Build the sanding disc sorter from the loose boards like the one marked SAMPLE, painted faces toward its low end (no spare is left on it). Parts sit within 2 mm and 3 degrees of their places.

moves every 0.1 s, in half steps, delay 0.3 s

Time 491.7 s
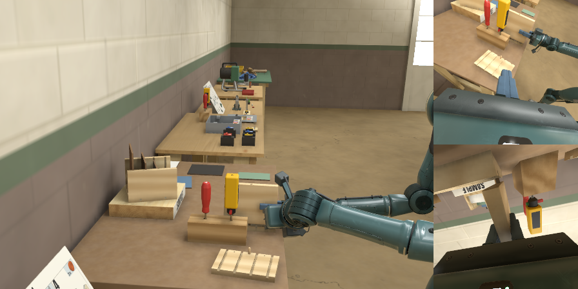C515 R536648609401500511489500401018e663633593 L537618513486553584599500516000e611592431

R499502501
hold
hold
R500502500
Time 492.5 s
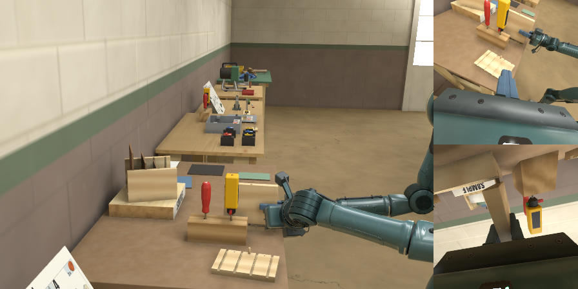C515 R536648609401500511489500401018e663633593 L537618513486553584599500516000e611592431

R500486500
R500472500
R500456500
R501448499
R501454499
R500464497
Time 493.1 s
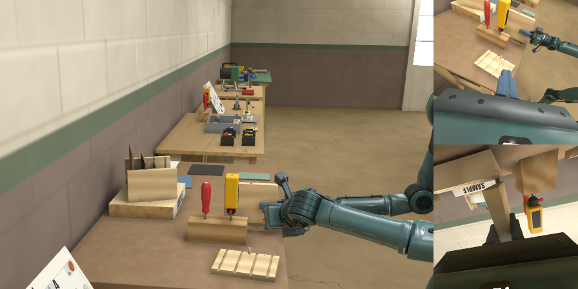C515 R536646609401501511489500401018e664633594 L537618513486553584599500516000e611592431

R500478500
hold
hold
R500494500
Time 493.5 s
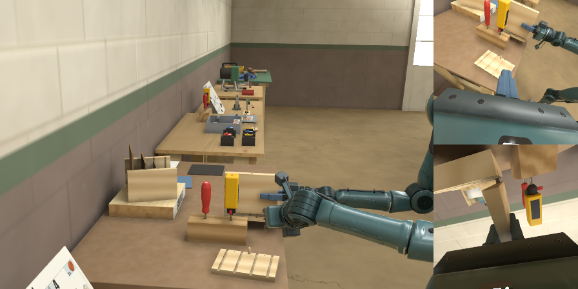C515 R536638609401501511489500401018e665633596 L537618513486553584599500516000e611592431

R500484500
R500468500
R501444499501500504500
R501424499
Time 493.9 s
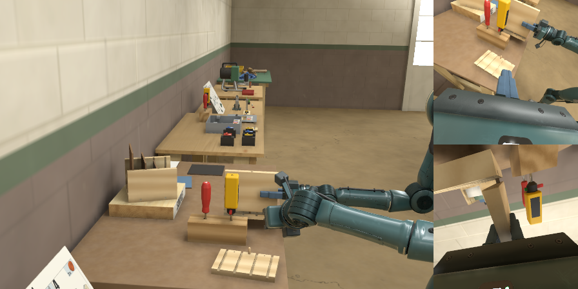C515 R536636609401501511489500401018e665633596 L537618513486553584599500516000e611592431

R500410500
R500410500
R500430500
R501456499
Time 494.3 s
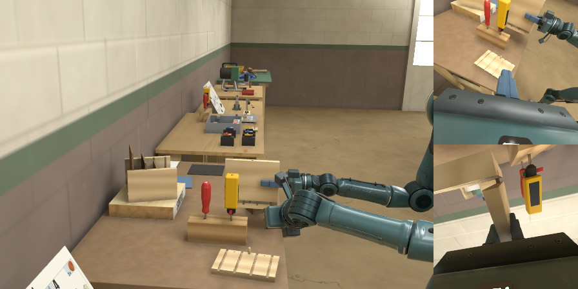C515 R536627609401501511489500401018e665633599 L537618513486553584599500516000e611592431

R501476501
hold
hold
hold
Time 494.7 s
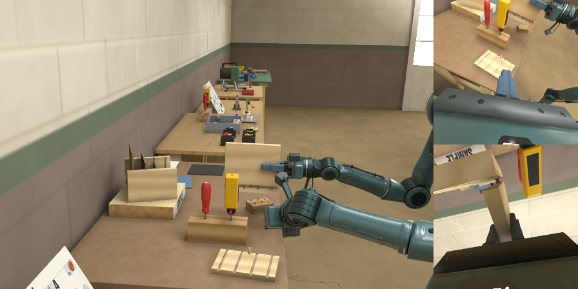C515 R536612609401500511489500401018e663632603 L537618513486553584599500516000e611592431

R501502499 L500502500
R501512499e500512506 L500514500e500514500
R500526500e499530507 L501530499e500530500
R500540500e499542501 L501544499e501542499
R501550499e501544496 L500552500e501546501
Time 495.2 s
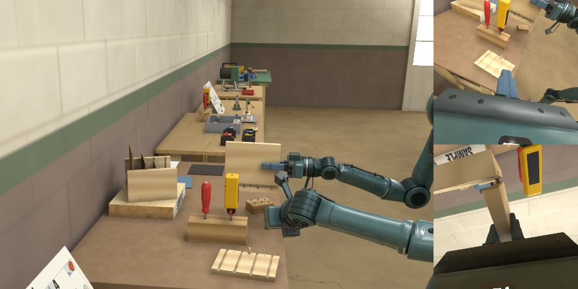C515 R536612609401500511489500401018e663632604 L537618513486553584599500516000e611592431

R501548499e503544494 L500550500e501546501
R500540500e500542497 L500544500e500544500
R500536500e499542499 L501540499e500542500
R500536500e499542499 L501540499e500542500
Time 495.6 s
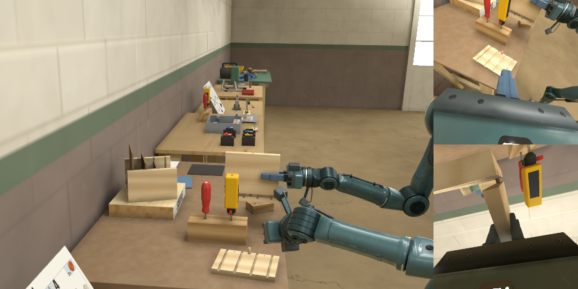C515 R536622609401500511489500401018e663639604 L537628513486553584599500516000e611600431

R501538499e499542499 L500540500e500542500
R501536499e499542499 L500540500e500540500
R501538499e500542497 L500540500e500542500
R500532500e497542500 L501534499e500540497
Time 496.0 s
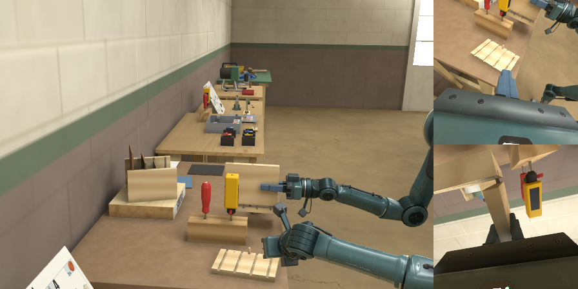C515 R536631609401500511489500401018e663649604 L537637513486553584599500516000e611609431

R501520501e496534501 L501522499e500530497
Re497516500
hold
R500496500 L501500501
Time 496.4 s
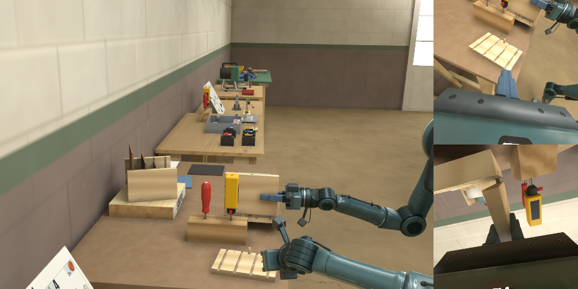C515 R536640609401500511489500401018e663658604 L537645513486553584599500516000e611618431

hold
hold
R511496497504500501500 L503486492
R525496494507500501500 L506468483500498500500
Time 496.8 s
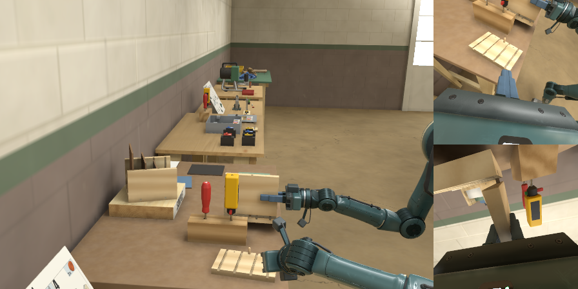C515 R536640609401500511489500401018e663660605 L537645513486553584599500516000e611620431

R552496487514500500500 L508438469500494500500
R573494483521500501500 L511418458500492500500
R581494479528500500500 L514402449500492500500
R573494474535500498500 L514406452500492500500
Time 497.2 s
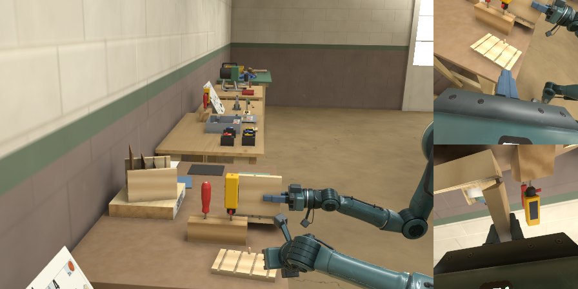C515 R539640608401500511489503401018e665660605 L537641511485553583599500517000e611618429

R552494470548502497500 L511428463500494500500
R530492467557502497500 L507454476500496500500
R514492463562502494500 L503478489
R508492463565500494500
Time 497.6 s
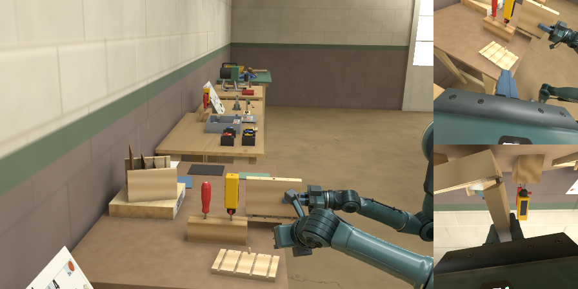C515 R555639603401501511489525404018e679662605 L540622501480553582597500523000e616609421

R507492465565500494500
R507492465566502493500
R508492463565502494500
R507490462565500494500
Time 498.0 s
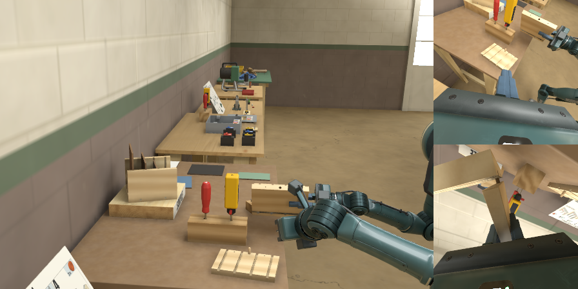C515 R558638596401502513491566425018e681662606 L541618498479553582597500524000e617606419

R507492465565500494500
R507492465566502493500
R504494465566502493500
R498496465565502491500e463492514
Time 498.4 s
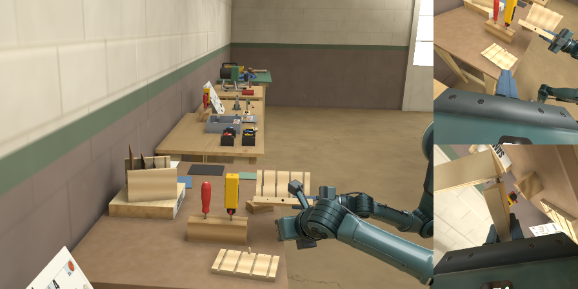C515 R560637588401502515497593463018e678661609 L541618498479553582597500524000e617606419

R494500466565502491500
R491500466565502491500
R491502463564500490500
R490502465564502490500
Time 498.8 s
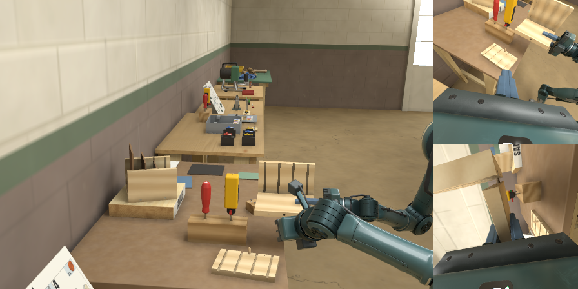C515 R560636581402503517504600505018e672660612 L541618498479553582597500524000e617606419

R490502465565502488500
R490502465565502488500
R491500466564502490500
R491502466565502491500
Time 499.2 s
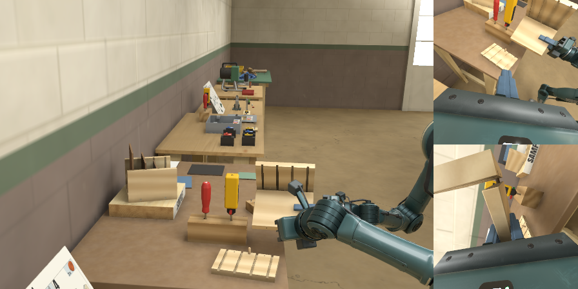C515 R558637573402503520514583554018e664658612 L541618498479553582597500524000e617606419

R489502466562502491500
R482502468559502491500e456484487
R463500475552502493500
R443498480542502494500
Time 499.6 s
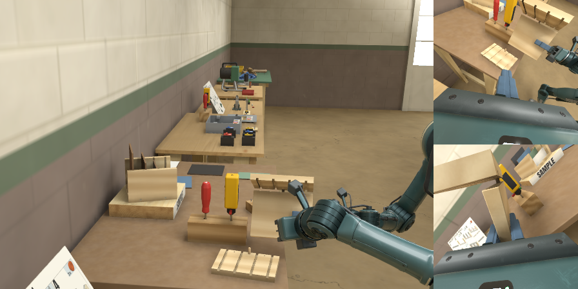C515 R555638566403503523522547585018e656656609 L541618498479553582597500524000e617606419

R424498489533500496500
R417498490525500497500
R431498496517500500500
R455498497510500501500
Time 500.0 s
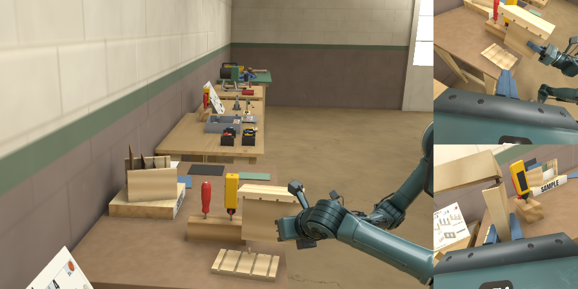C515 R546638561403502525525512596018e646652606 L541618498479553582597500524000e617606419

R480498500
hold
hold
hold
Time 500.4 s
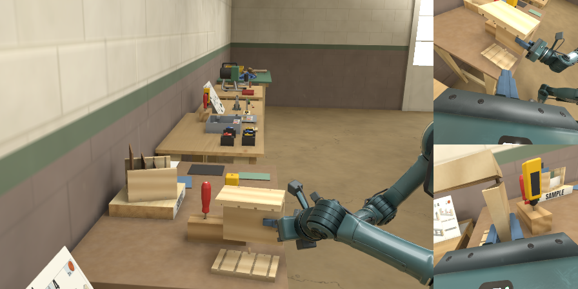C515 R533639560403501526526500597018e636647602 L541618498479553582597500524000e617606419

R499502499
R497506494
R497510492
R496512490499500504500
R496512490
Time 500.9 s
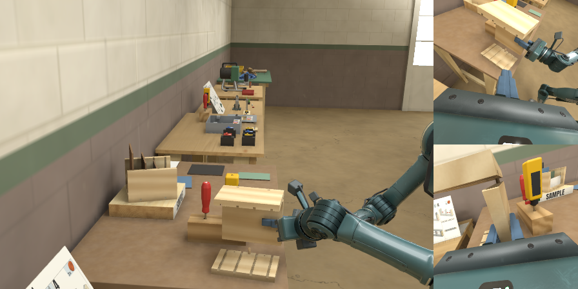C515 R533639560403501525525500597018e636647601 L541618498479553582597500524000e617606419

R497510492
hold
hold
hold
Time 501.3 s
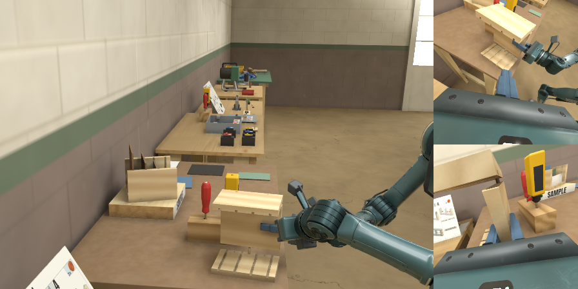C515 R532642558403501526526501597018e636647599 L541618498479553582597500524000e617606419

R500498500
R500502500
R500504500
R500506500
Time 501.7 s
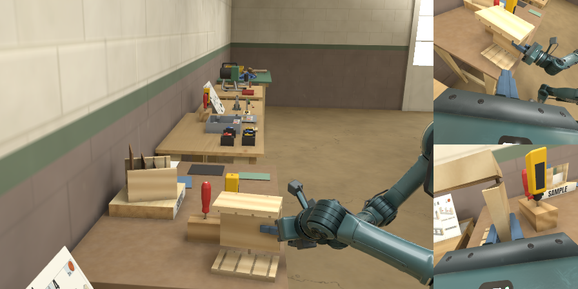C515 R531643558403501525525501597018e636647599 L541618498479553582597500524000e617606419

R500510500497500503500
R500512500
R499514499
R499518499 L500500500
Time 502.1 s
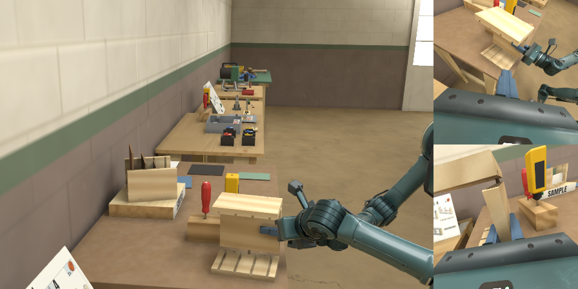C515 R531644558403500526526501597018e636647599 L541618498479553582597500524000e617606419

R499520499
R499522501
R499526501
R499530501
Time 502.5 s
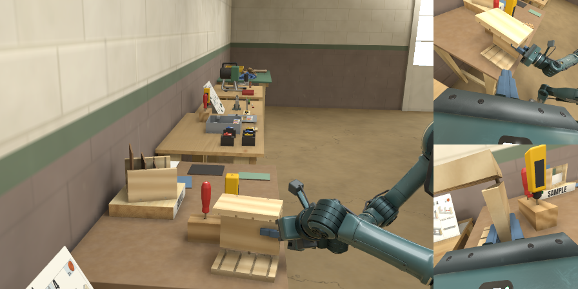C515 R532645558403499526526500597018e636647598 L541618498479553582597500524000e617606419

R497530500
R499532501
R497500500499500501500
R499500501497500500500
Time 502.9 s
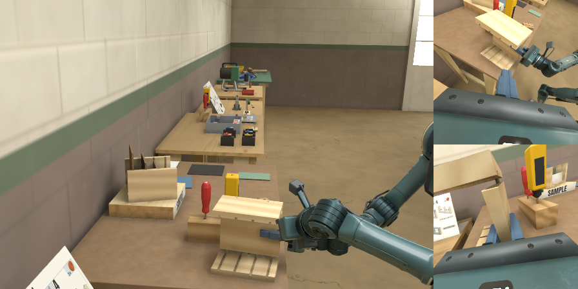C515 R532647558403499526526500597018e636647598 L541618498479553582597500524000e617606419

hold
hold
hold
hold
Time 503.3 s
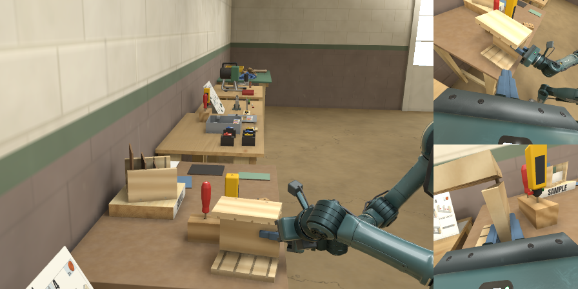C515 R531647558403500526526501597018e636647598 L541618498479553582597500524000e617606419

R500500500497498500500 L497498511
L492496525499500499500
L485494550496500499500
L478492571496500499500
L472488585496500499500
